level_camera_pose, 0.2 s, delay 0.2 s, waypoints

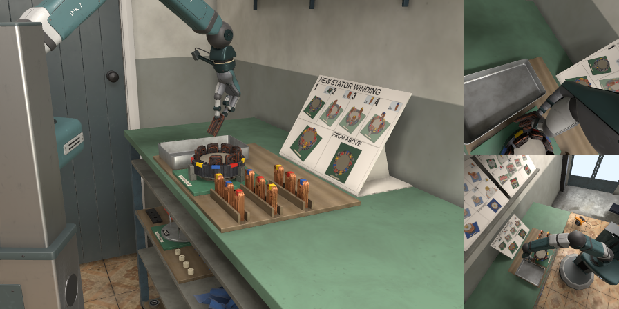R -36 289 1352, -32 90 -29, 66 43 62, 0, tips 15 35 124, 16 56 125, 6 45 62. Base. Camera 462, 0 29 96, 100 1 0
R491572588468590471566543562000t500500500i500500500m500500500 B500500500

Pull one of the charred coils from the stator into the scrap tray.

R496580605459584464563554555000t507536481i507465479
